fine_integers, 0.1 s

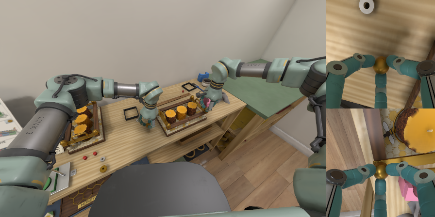R 543 -294 100, 0 0 -100, 96 -28 0, 17, tips 0 -16 146, 15 9 146, -14 7 146. L 495 59 37, -1 18 -98, 89 -44 -9, 20, tips 0 18 146, 15 -9 146, -16 -8 146. Base. Head -4 45. Camera 108 -6 553, 70 -5 -71, -6 -100 0
54284,-29393,10037,-25101,-18863,34,1701,0,-1649,14600,1534,854,14580,-1353,749,14602,49490,5891,3673,-25380,-15579,-1359,1967,0,1806,14568,1531,-880,14600,-1566,-846,14557,0,0,0,-649,7858

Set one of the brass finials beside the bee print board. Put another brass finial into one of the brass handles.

54291,-29409,9942,-25092,-18863,18,220,100,-849,14217,435,43,13973,-535,435,14181,49407,5900,2021,-25368,-15597,-1360,437,-100,958,14196,688,-309,14200,-724,-223,14153,-1,-7,3,-642,7857
